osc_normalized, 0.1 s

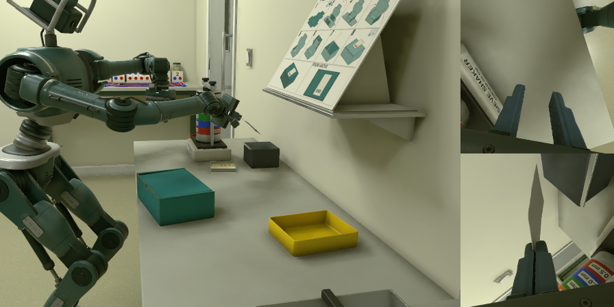R 662 119 190, 42 84 -34, -43 -15 -89, 0. L 351 214 154, 0 0 -100, -94 35 0, 30. Base. Camera 753 -1449 464, -7 96 -26, 100 8 2

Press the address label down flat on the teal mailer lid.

[0.000, 0.000, 0.000, 0.000, 0.000, 0.000, 1.00, 0.000, 0.000, 0.000, 0.000, 0.000, 0.000, 0.46, 0.000, 0.000, 0.000]
